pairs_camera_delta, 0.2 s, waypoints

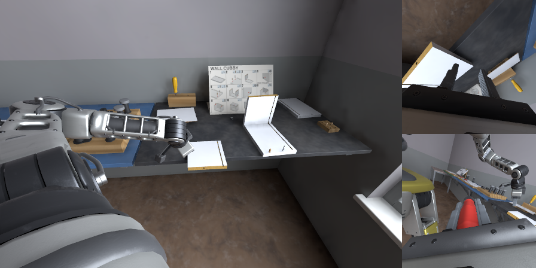R 72 310 268, -90 -32 29, 40 -87 29, 27. L -76 49 646, -2 27 96, -60 -77 21, 45. Base. Head 46 35. Camera 1299, 0 -82 -58

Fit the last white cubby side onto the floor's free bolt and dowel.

R: position x=+0 y=+0 z=+0 rotation rx=+0.0 ry=+0.0 rz=+0.1 grip=-10 | L: position x=+37 y=+16 z=-15 rotation rx=+7.0 ry=+1.4 rz=+15.2 | base forward=+0 left=+0 turn_left=+0.0 | head pan=-0.1 tilt=+0.0
